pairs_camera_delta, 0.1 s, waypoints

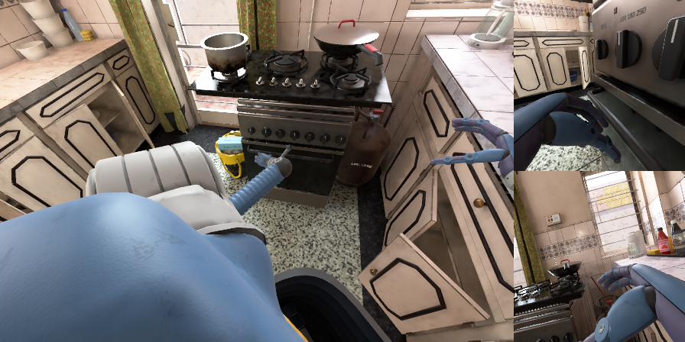R 513 -78 576, -57 -27 78, 59 -79 16, 116, tips 15 -27 139, 23 111 142, 6 111 142, -11 111 137. L 66 -63 1145, 22 -1 98, 93 31 -20, 38, tips 15 -15 144, 23 -68 142, 6 -68 142, -10 -68 137. Camera 1344, -7 -65 -75

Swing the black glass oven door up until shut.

R: position x=+0 y=+0 z=+0 rotation rx=+0.1 ry=+0.0 rz=+0.0 | L: position x=+2 y=-7 z=+3 rotation rx=-0.1 ry=+0.1 rz=+0.5 grip=+1 thumb thumb_x=+0 thumb_y=+0 thumb_z=+1 index index_x=+2 index_y=-2 index_z=+0 middle middle_x=+0 middle_y=+0 middle_z=+0 ring ring_x=+0 ring_y=+0 ring_z=+0
